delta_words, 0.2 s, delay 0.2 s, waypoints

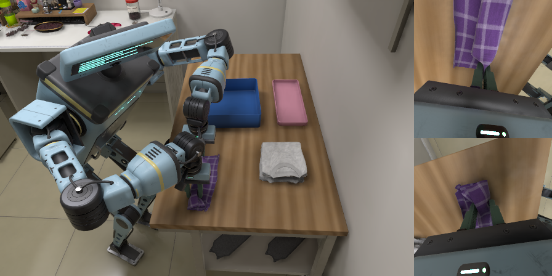R -83 846 676, 1 100 0, -100 1 9, 29. L -66 845 856, 0 100 0, -100 0 10, 5. Base. Camera 874, -3 67 74, 100 5 0

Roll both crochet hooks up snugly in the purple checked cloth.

R left 11 down 10 away 1 tipaway 0 open 22 L left 11 down 10 away 1 tipaway 0 open 39 B500500500
